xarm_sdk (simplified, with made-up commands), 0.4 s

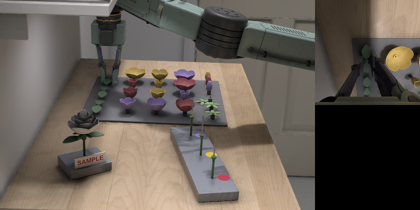R 838 -191 875, 0 0 -100, -100 3 0, 17. Base. Camera 702 1134 1327, 0 -93 -37, -100 -1 3
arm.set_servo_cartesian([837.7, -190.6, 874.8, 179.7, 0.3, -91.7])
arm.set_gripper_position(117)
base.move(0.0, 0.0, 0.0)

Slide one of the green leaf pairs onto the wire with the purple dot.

arm.set_servo_cartesian([837.3, -190.6, 880.0, 182.0, 0.3, -91.7])
arm.set_gripper_position(109)
base.move(-0.1, 0.1, 0.0)
